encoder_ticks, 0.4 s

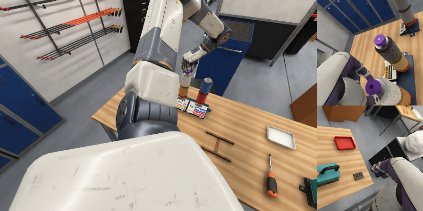R joints 99 32 -66 91 -113 98 -127, 611 -135 455, 0 0 -100, 100 0 0, 96, tips 15 -12 123, 21 106 124, 4 106 125, -13 107 122, -28 104 102. L joints -31 124 -10 79 -61 92 -23, 343 639 241, 0 0 -100, 99 -16 0, 14, tips 16 -27 124, 15 -67 125, 7 -45 63, -10 -43 56, -22 -42 51. Torso joints 820. Base. Head 79 49. Camera 66 75 648, 13 64 -76, 98 -20 0
3177,2415,1294,3088,759,3163,599,96,15,-12,123,21,106,124,4,106,125,-13,107,122,-28,104,102,1699,3458,1930,2942,1349,3099,1785,14,16,-27,124,15,-67,125,7,-45,63,-10,-43,56,-22,-42,51,820,0,0,2048,2944,2610

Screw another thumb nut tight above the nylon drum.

3176,2415,1294,3088,759,3162,599,96,15,-12,123,21,106,124,4,106,125,-13,107,122,-28,104,102,1912,3484,1770,3211,1034,2871,1502,0,16,-39,121,17,-54,122,7,-44,64,-10,-43,55,-21,-42,51,821,0,0,2048,2942,2610
